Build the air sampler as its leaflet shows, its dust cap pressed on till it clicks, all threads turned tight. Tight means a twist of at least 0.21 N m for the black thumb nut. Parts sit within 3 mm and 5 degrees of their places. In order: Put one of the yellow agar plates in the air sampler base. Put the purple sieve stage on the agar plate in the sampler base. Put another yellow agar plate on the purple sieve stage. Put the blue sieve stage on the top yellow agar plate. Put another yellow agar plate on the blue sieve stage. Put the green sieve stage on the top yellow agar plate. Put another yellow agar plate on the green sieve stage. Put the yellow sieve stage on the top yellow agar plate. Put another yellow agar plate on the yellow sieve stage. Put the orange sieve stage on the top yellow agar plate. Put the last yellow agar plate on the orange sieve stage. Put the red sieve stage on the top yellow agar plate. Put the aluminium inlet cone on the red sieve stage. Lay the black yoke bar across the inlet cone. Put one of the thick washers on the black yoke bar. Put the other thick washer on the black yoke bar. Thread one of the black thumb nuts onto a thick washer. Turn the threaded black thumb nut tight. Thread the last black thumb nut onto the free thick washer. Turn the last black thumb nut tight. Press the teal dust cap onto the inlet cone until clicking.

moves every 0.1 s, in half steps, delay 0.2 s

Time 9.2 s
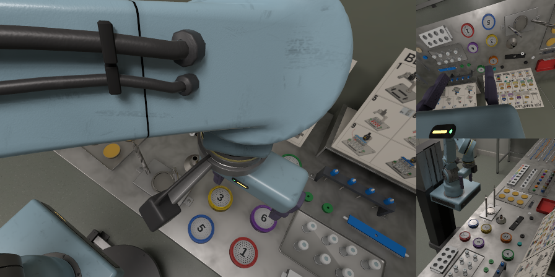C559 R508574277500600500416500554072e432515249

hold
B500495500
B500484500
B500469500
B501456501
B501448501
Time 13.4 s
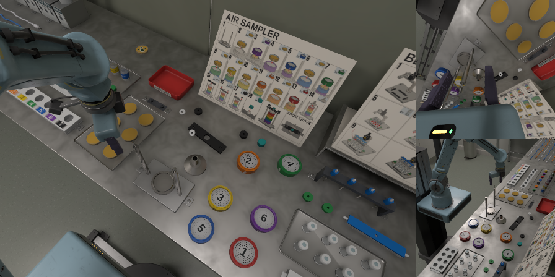C559 R444621328500600499466501594064e451521260

R444578543500510500500
R453584536502510502500
R466588526502508502500
R477590520500506500500
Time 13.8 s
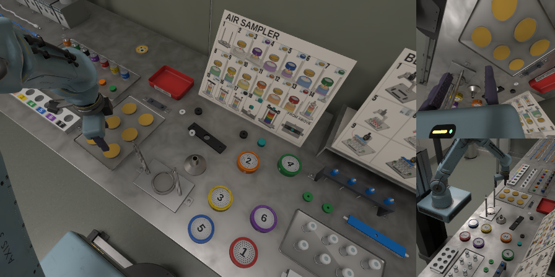C559 R431637338500600500475501597064e445531277

R488574512
R496546503
R502522498
hold
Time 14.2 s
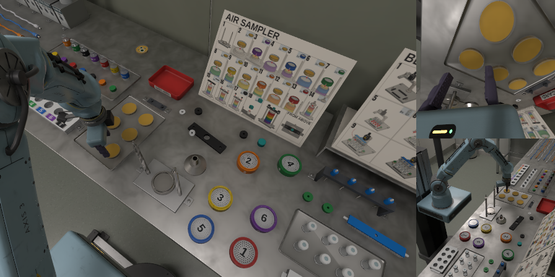C559 R426654342500600499478501598064e440541289

R502500502
hold
hold
hold
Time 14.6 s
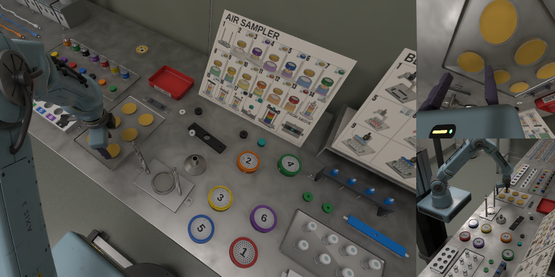C559 R426656342500600500478500598064e440542291

hold
R500514498
R502530498
R502534498
R500528498500500500488
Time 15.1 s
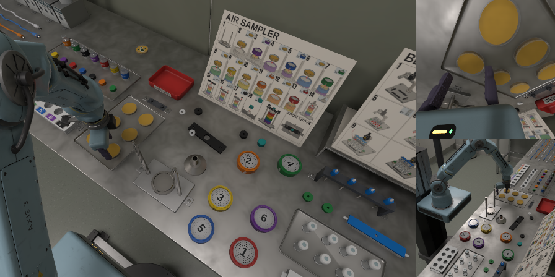C559 R426658341500600500478500598064e440543292

R500516498
R500506498
hold
R500500498
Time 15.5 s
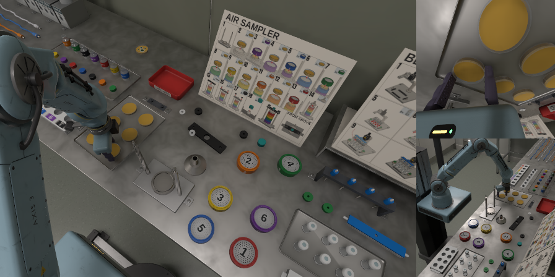C559 R426663341500600500478500598057e439546295

hold
R500500500500500500496
hold
hold
R500484500
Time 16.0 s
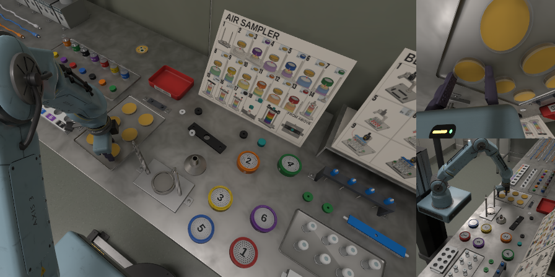C559 R427663341500600500478500598055e439546294

R500462500
R504434497500502500500
R509414494500504500500e518452450
R519402491500508500500
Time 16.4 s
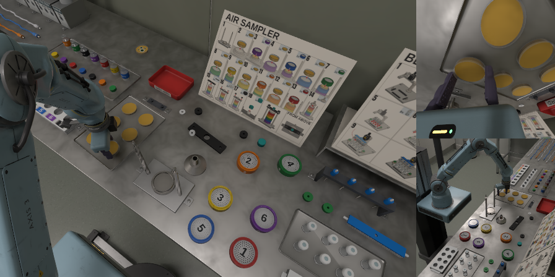C559 R427658341500600500478500598055e440544292

R528404487500512500500
R536408482500516500500
R545412477500520500500
R554416471500524500500
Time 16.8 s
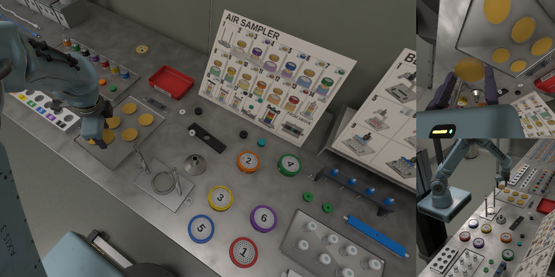C559 R430639339500600500484500599055e443533280

R560422468498528500500
R565432465498530500500
R571436462500532500500
R576442459500534500500
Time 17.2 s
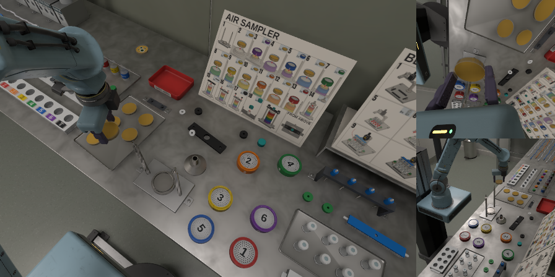C559 R443619332500600500505500600055e447524265

R580450457500534500500
R582468454500536500500
R583488452500538500500
R573526460498534500500
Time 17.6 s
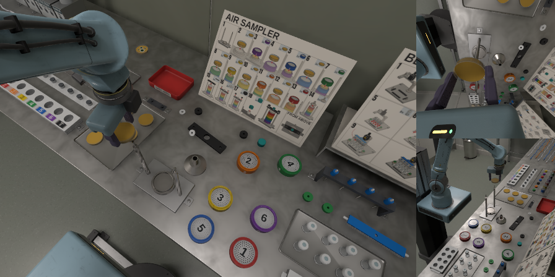C559 R461607322500600500531500595055e449518252

R558560468498526500500
R537586480500516498500
R520598489500508498500
R508604497500504500500
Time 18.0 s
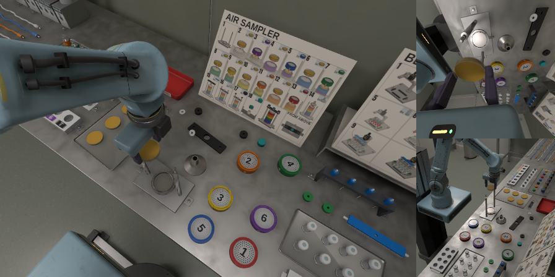C559 R475615314500600500552500586055e453517249

R502604500
R500602500
R498594500
R498570500
